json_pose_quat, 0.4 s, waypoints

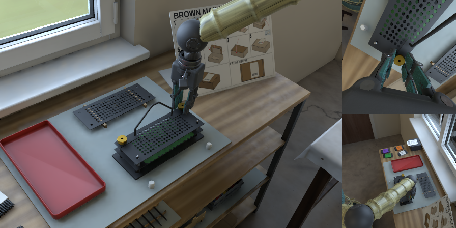R 680 -350 95, 0 -1 -100, 100 10 0, 26. Base. Camera 283 406 798, 37 -65 -66, -82 -57 9
{"arm": {"position": [0.680, -0.350, 0.095], "rotation": [0.003, 0.671, 0.741, -0.003], "gripper": 0.026}, "base": [0.000, 0.000, 0.000]}

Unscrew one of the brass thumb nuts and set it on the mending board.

{"arm": {"position": [0.679, -0.347, 0.095], "rotation": [-0.004, 0.304, 0.953, -0.001], "gripper": 0.014}}
